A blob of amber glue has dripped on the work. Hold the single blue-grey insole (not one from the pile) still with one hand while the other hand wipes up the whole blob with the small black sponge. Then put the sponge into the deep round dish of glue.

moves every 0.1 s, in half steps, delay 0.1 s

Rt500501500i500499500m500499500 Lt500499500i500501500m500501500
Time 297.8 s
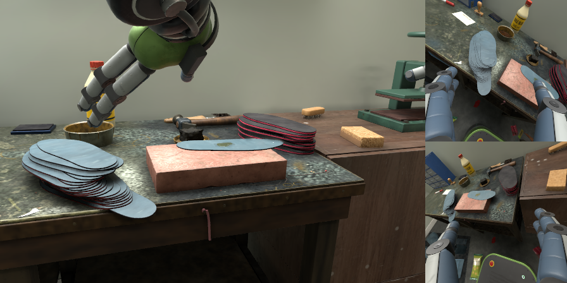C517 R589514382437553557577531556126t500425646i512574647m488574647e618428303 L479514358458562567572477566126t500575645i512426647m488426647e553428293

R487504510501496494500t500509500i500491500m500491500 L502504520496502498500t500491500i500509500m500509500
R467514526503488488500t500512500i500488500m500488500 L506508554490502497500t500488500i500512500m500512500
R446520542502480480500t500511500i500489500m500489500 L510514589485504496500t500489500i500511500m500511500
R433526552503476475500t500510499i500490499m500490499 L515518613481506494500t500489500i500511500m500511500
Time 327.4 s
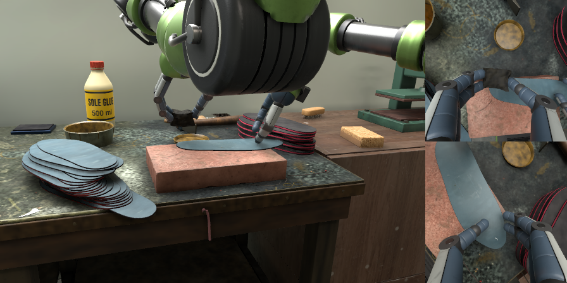C517 R528546426465590525519481596024t500479645i512520647m488520647e604493361 L485535423495594534599500515037t500527646i512474647m488473647e509497325

hold
hold
Rt500496502
hold
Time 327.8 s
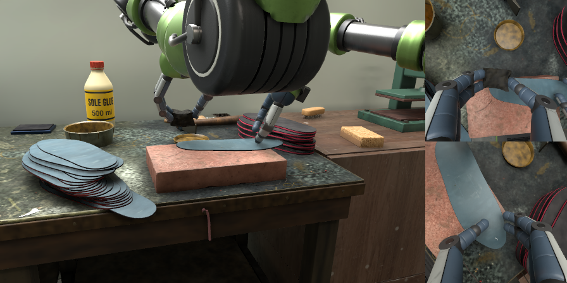C517 R528546426465590525519481596024t500479645i512520647m488520647e604493361 L485535423495594534599500515037t500527646i512474647m488474647e509497325

hold
hold
hold
hold
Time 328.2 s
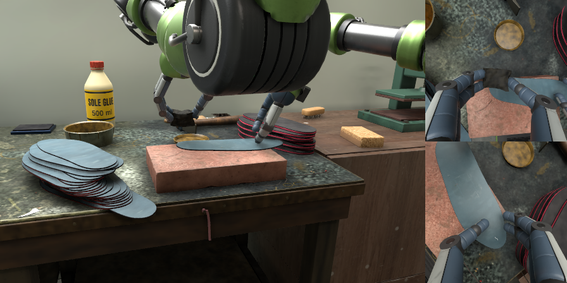C517 R528546426465590525519481596024t500479646i512520647m488520647e604493361 L485535423495594534599500515037t500527646i512474647m488474647e509497325

hold
Rt500496501
hold
hold
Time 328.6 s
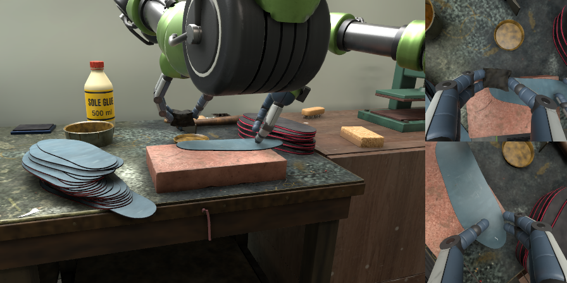C517 R528546426465590525519481596024t500479646i512520647m488520647e604493361 L485535423495594534599500515037t500527646i512474647m488473647e509497325

hold
hold
hold
hold
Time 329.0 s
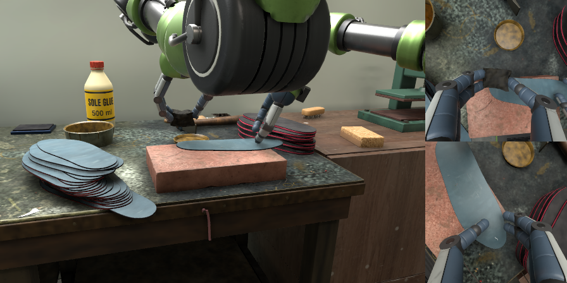C517 R528546426465590525519481596024t500479646i512520647m488520647e604493361 L485535423495594534599500515037t500527646i512474647m488473647e509497325

hold
hold
hold
hold
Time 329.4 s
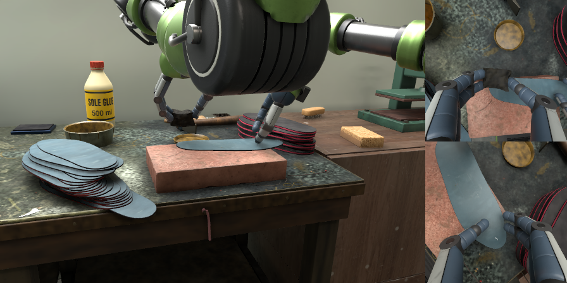C517 R528546426465590525519481596024t500479646i512520647m488520647e604493361 L485535423495594534599500515037t500527646i512474647m488473647e509497325

hold
hold
hold
hold
